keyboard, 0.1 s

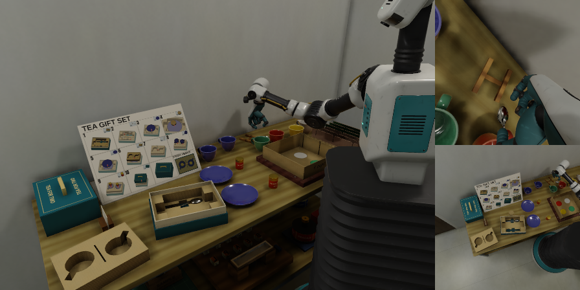R 207 602 1445, 40 88 -27, -54 46 70, 32, tips 15 14 108, 15 80 109, 6 44 75, -9 40 66, -22 39 60. Base. Camera 673, -1 43 90, 100 3 0

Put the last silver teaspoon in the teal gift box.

> d3 s1 k1 e4 l1 x1
